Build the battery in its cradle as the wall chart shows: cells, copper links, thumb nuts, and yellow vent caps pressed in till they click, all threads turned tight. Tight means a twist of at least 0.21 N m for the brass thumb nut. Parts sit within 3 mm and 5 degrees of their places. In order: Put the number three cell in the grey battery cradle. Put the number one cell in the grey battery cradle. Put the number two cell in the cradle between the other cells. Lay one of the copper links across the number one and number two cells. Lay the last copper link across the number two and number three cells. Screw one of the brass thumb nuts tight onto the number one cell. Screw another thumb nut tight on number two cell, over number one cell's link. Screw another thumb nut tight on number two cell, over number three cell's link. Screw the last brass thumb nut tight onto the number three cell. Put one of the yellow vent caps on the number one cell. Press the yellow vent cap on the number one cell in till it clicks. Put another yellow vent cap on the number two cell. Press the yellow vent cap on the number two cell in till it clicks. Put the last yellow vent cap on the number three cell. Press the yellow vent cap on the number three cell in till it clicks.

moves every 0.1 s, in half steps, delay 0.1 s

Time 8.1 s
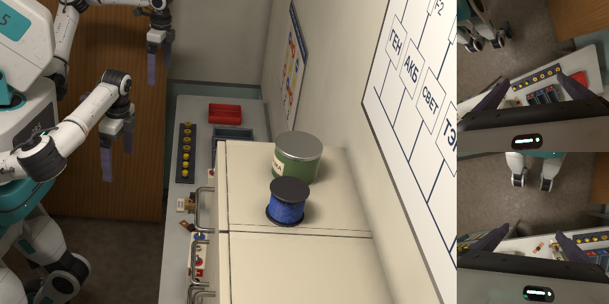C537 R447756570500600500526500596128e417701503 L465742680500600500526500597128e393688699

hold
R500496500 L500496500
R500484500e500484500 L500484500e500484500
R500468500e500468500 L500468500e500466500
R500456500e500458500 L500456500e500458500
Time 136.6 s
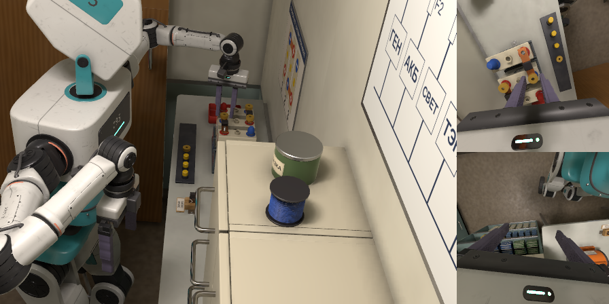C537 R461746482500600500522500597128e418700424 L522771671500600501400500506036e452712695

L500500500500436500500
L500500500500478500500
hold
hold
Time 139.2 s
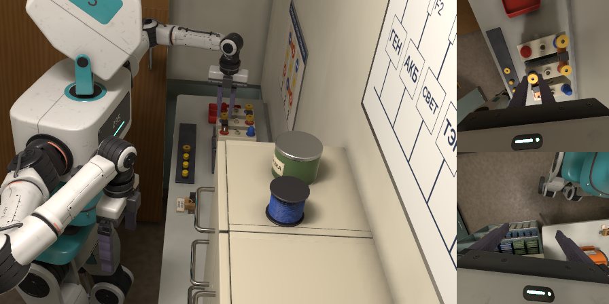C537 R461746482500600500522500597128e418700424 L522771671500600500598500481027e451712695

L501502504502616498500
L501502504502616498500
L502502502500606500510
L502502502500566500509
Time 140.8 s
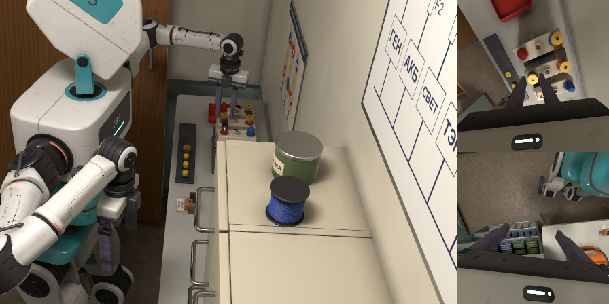C537 R461746482500600500522500597128e419701424 L522771671500600500599500489036e451712695

L500500498500384500500
L500500500500384500500
L500500500500384500500
L500500500500382500500
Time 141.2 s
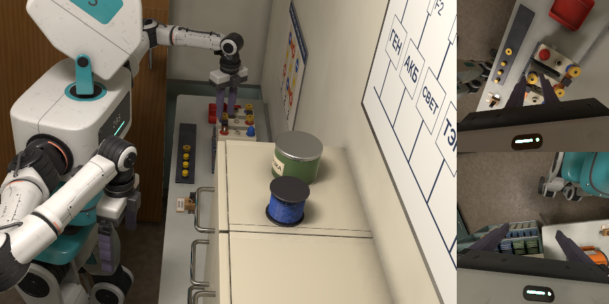C537 R461746482500600500522500597128e418700424 L522771671500600500571500570036e452712695

L502500498500382498500
L502504498500384500500
Re500500498 L500502500500384500500e500506500
L500502502500384500500
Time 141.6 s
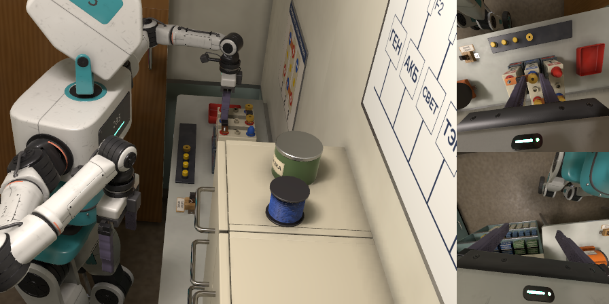C537 R461746482500600500522500597128e418700425 L522771671500600500490500600036e451712695

L502502500500384500500
L500502500500382500500
L502502500500382500500
L500500500500384500500
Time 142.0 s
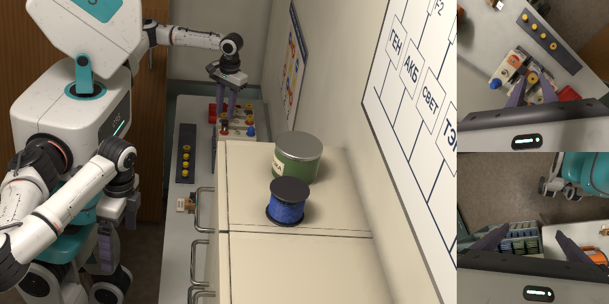C537 R461746482500600500522500597128e418700424 L522771671500600500416500554036e451712695

L500498500500384500500
L500500500500384500500e500504498
L500500500500392500483
L500500500500434500500
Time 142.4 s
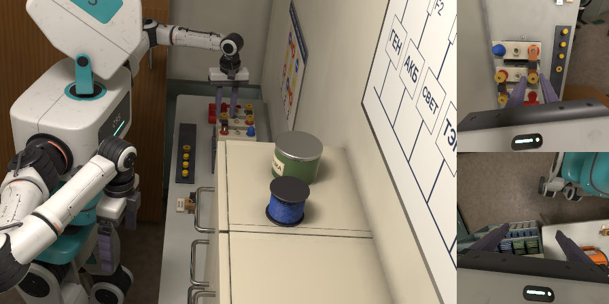C537 R461746482500600500522500597128e418700424 L522771671500600500405500470036e452712695

L500500500500476500500
hold
hold
hold
L502500500500548498500
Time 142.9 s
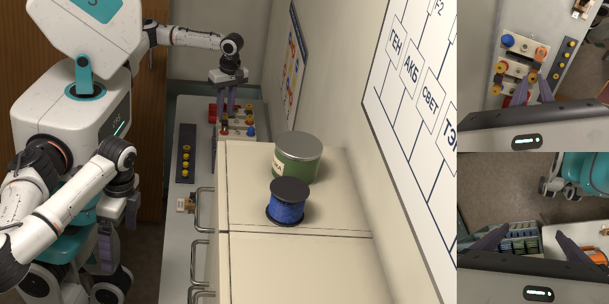C537 R461746482500600500522500597128e418700424 L522771671499600500413500451026e452712695

L502500500500596498500
L502500500500610500500
L502500500500610500500
Re500500498 L500500500500612500500e498506500
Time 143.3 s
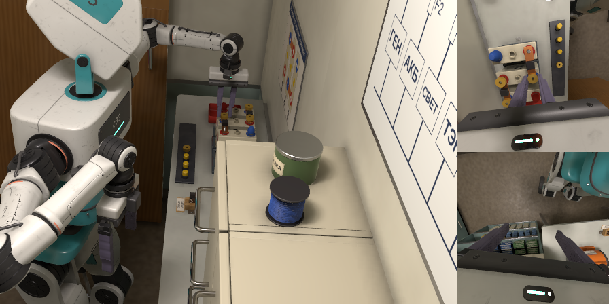C537 R461746482500600500522500597128e418700424 L522771671500600500400500506026e452712695

L500500500500612500500
L500500500500610500500
L500500500500610500500
L500500500500612500500
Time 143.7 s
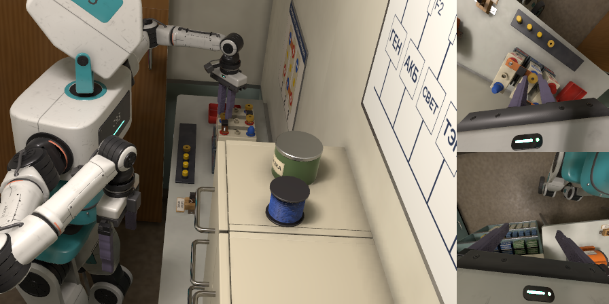C537 R461746482500600500522500597128e418700424 L522771671500600500439500579026e452712695

L500500502500612500500
L500500502500612500500
L500500502500610502500e500504498
L500500502500612502500
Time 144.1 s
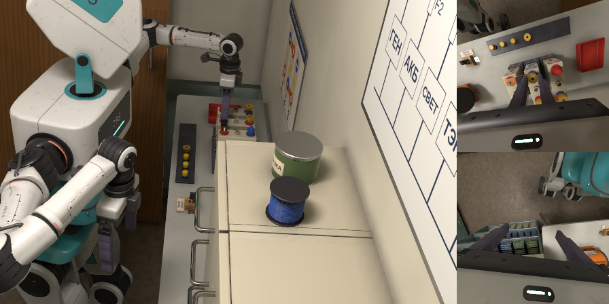C537 R461746482500600500522500597128e418700424 L522771671500600500519500598026e451712695

L500502502500612500500
L499502504500610500500
L499502504502610500500
L499502504502610500500
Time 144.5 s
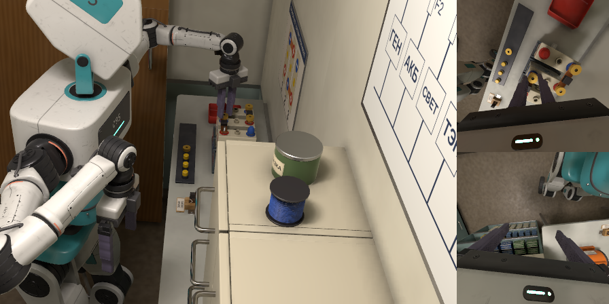C537 R461746482500600500522500597128e419700424 L522771671500600499586500551026e451712695

L499502504500612500500
Re500498500 L501502504500612500500e500506500
L501502504500610498500
L501502504500610498500
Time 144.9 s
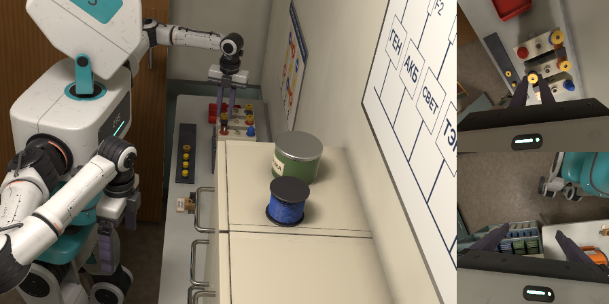C537 R461746482500600500522500597128e419700424 L522771671499600499595500468026e452712695

L501502504500610498500
L502502502500610498500
L502504502502604500500
L502504502502566500500
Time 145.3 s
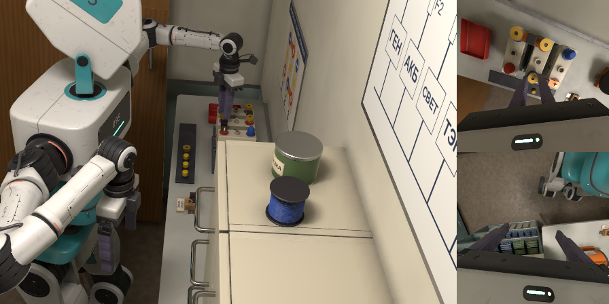C537 R461746482500600500522500597128e418700424 L522771671500600499540499408026e451712695

L500504502502526500500
hold
hold
L500500500500500500500
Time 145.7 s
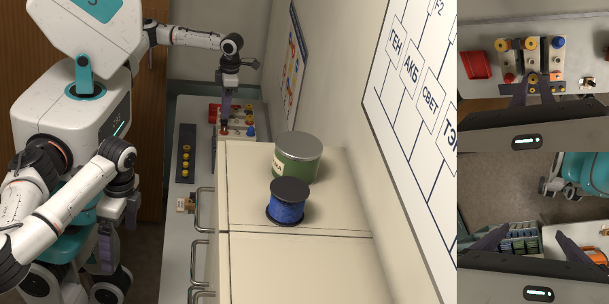C537 R461746482500600500522500597128e418700424 L522771671500600500512500401027e452712695

hold
hold
hold
L500500500500500500510
L500500500500500500509
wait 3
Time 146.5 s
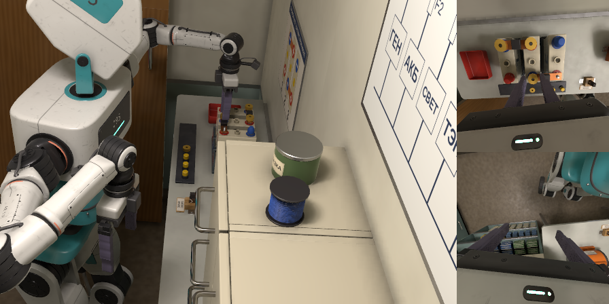C537 R461746482500600500522500597128e418700424 L522771671500600500512500401036e452712695

L494488499500496500500
L489476496500490500504
L469480489500470500500
L448496481500444500500
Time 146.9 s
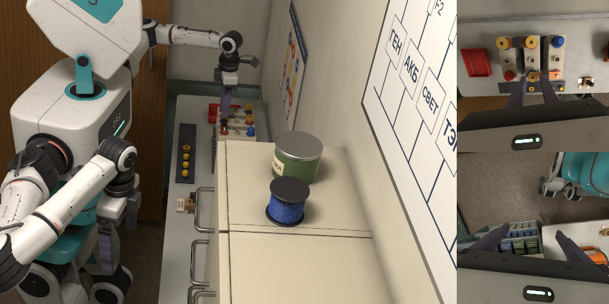C537 R461746482500600500522500597128e418700424 L521768671500600500515500401036e451712695

L438516481500424500500
L437536487500414502500
L444550496500410502500e443516500
L449558503500410500500
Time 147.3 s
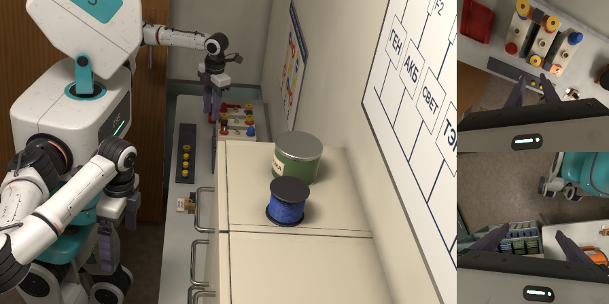C537 R461746482500600500522500597128e418700424 L509771667500600500563500423040e440713696

L454564508498412500500
L457568515498412502500
L463566516500410500500e461504493
L467564517500412500500e463506494
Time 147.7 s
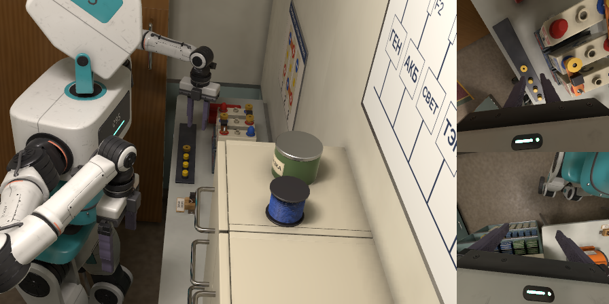C537 R461746482500600500522500597128e418700424 L498785669500600500598500480040e428715695

L475556514500422500500e474504496
L482550513500434500500e487506496
L488540510500454500500
L493532505500474500500
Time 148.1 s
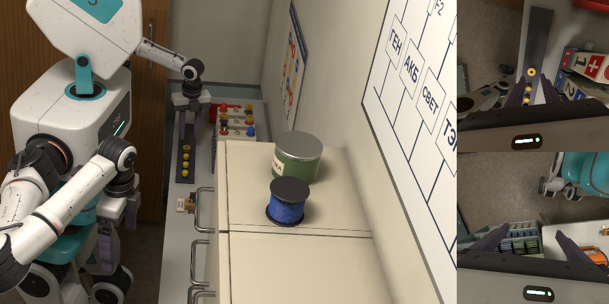C537 R461746482500600500522500597128e418700424 L492798672500600500592500539040e422716694

L498518502
L500506500500498500500
L500500500
hold
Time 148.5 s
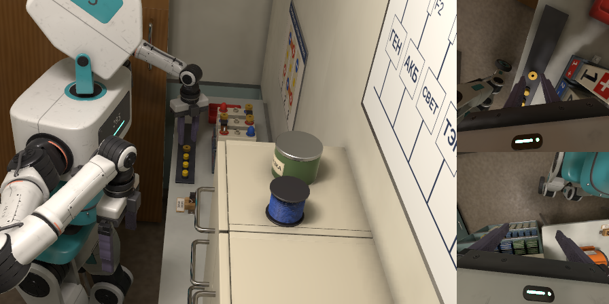C537 R461746482500600500522500597128e418700424 L491803673500600500587500550040e422716694

hold
L500508500500510500500
L500518500500524500500
L500524498500530500500
L500524498500530500500e510500502
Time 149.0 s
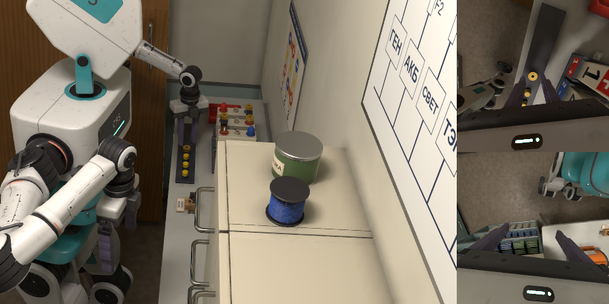C537 R461746482500600500522500597128e418700424 L491805673500600500591500542040e423716694

L500522500500520500500e508502501
L500520500500506500460e506504501
L500514500e506502501
hold
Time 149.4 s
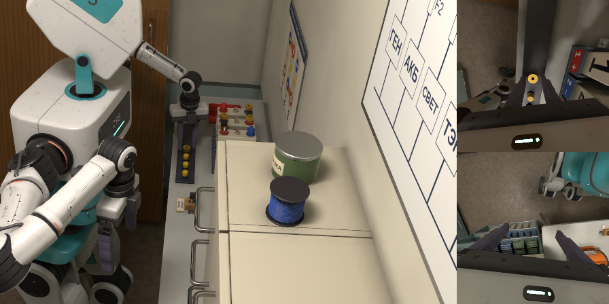C537 R461746482500600500522500597128e418700424 L491810673500600500596500528040e425716695

hold
hold
hold
L500498500
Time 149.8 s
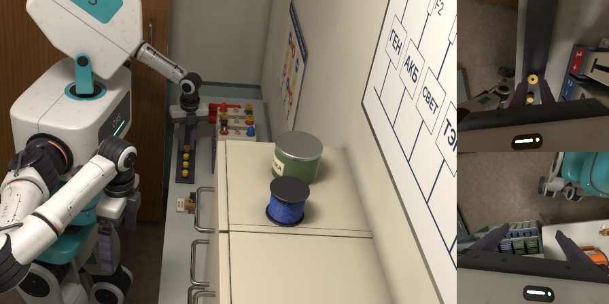C537 R461746482500600500522500597128e418700424 L491811673500600500596500529026e425716695

L502478498500488500500
L507452495500472500500
L514436492500442500500e492506499
L520430487500412500500e506514499
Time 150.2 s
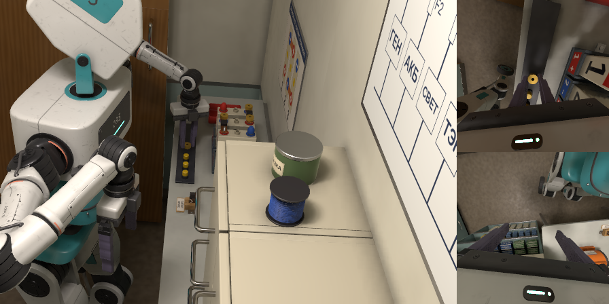C537 R461746482500600500522500597128e418700424 L492805672500600500592500539026e424716695

L525428486500398500500e518512501
L527428484500394502500e528506505
L527430482500394502500e534502506
L529430483500394500500e540496505
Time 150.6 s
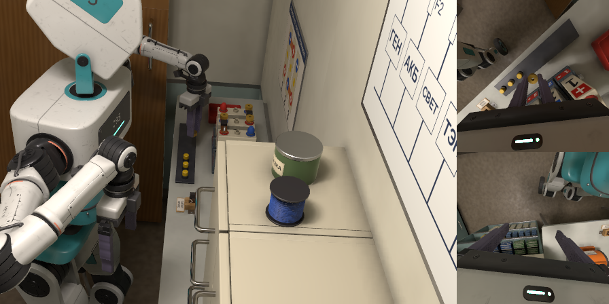C537 R461746482500600500522500597128e418700424 L497789669500600500543500591026e427718695

L534432481500394500500e548496504
L536436480500394502500e556496504
L541442477500394500500
L543448475500392500500
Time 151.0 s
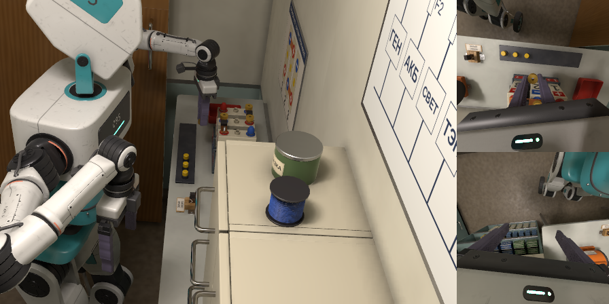C537 R461746482500600500522500597128e418700424 L505774665500600500464500593026e437717696

L547458472500392500500
L552468468500394500500
L550484470500402500500
L546498471500416498500
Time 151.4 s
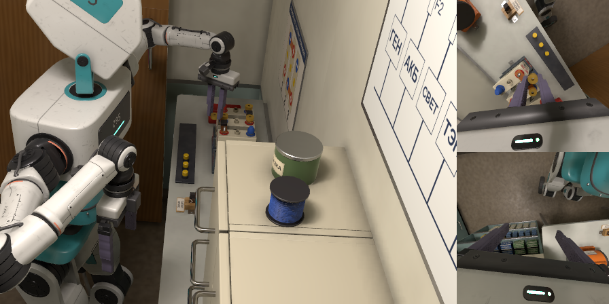C537 R461746482500600500522500597128e418700424 L515764659499600500407499537026e452712695

L534512479500442498500
L520522489500468498500
L509518495498486498500
hold
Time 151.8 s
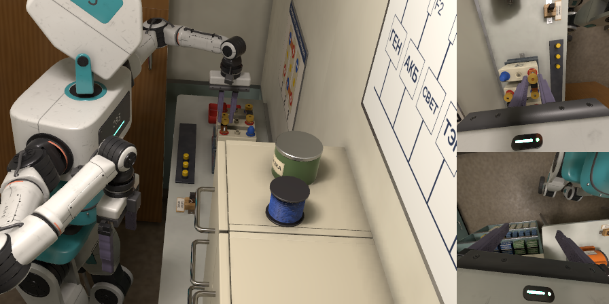C537 R461746482500600500522500597128e418700424 L523766654499600501400499492026e460710693

hold
hold
L498502500500496500500
L498504498500490500500
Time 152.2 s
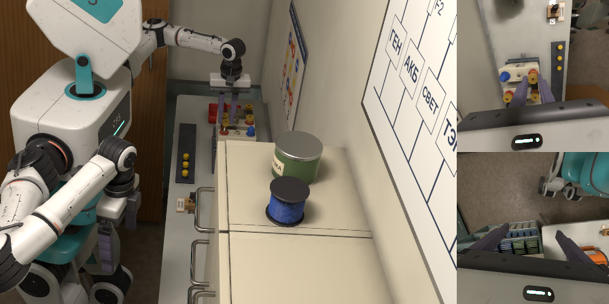C537 R461746482500600500522500597128e418700424 L523767654500600500400500490026e460710693

L498506498500482500500
L500508500500474500500
L500510500500468500500
L500510500500466500500
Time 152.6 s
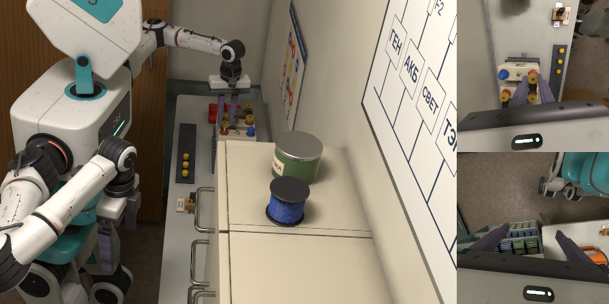C537 R461746482500600500522500597128e418700424 L523769654500600500403500477026e459710693

L500510500500474500500
L500508500500484500500
L500504500500492500500
hold
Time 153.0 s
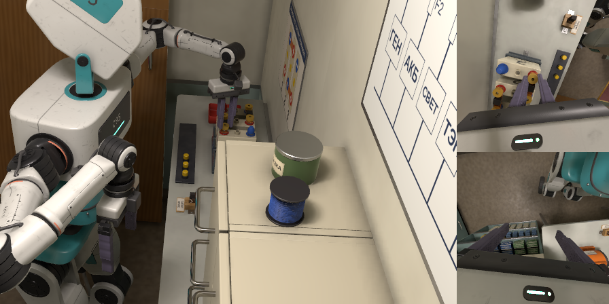C537 R461746482500600500522500597128e418700424 L523771654500600500409500458026e459711693

hold
L502500500500548500504
L502500500500598500500
L500500500500614500500
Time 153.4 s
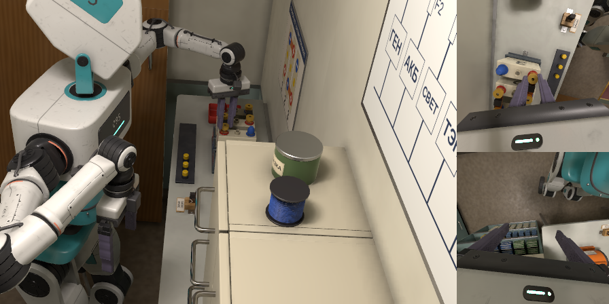C537 R461746482500600500522500597128e418700424 L523771654500600500404500471026e459710693

L500500500500614500500
L500500500500614500500
L500500500500616500500
L500500500500616500500
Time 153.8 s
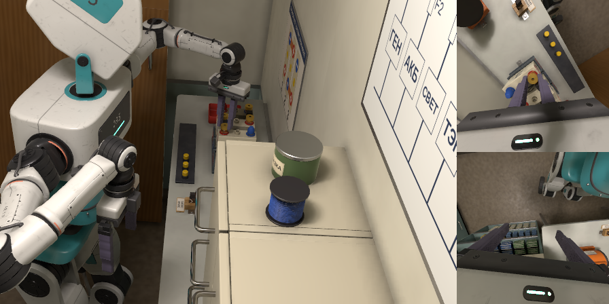C537 R461746482500600500522500597128e418700424 L523771654500600500416500554026e459710693

L500500500500614500500
L500500500500614500500
L500500500500616500500
L500500500500616500500
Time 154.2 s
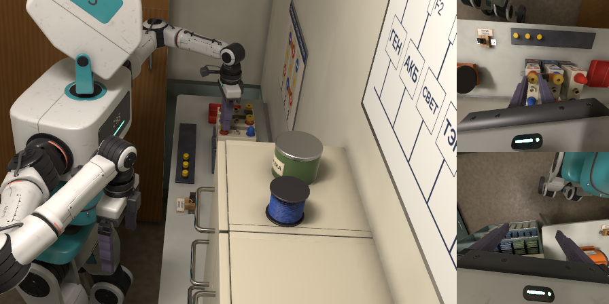C537 R461746482500600500522500597128e418700424 L523771654500600500488500599026e459710693

L500502502500616500500
L500502502500616500500
L500502502500614500500
L500502502500614500500
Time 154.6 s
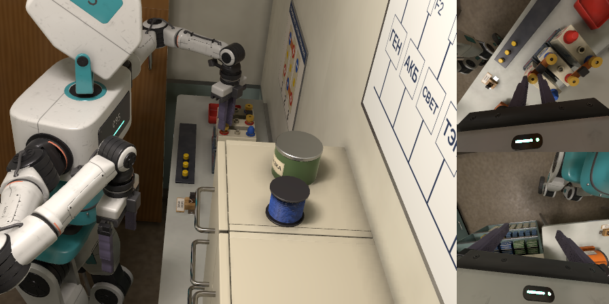C537 R461746482500600500522500597128e418700424 L523771654500600500570500572026e459710693

L500502502500616500500
L502502502500616500500
L502502502500614500500
L502502502500614500500
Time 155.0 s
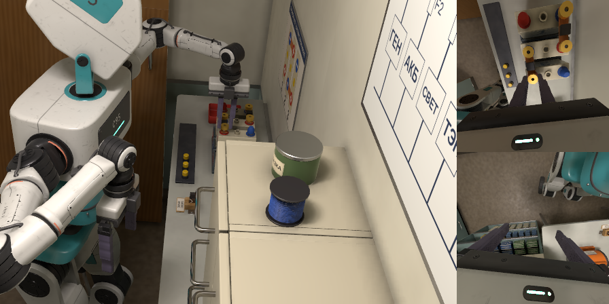C537 R461746482500600500522500597128e418700424 L523771654500600500600500492026e459710693

L502502502500616500500
L502502502500616500500
L502502502500608500510
L502502500500566500500
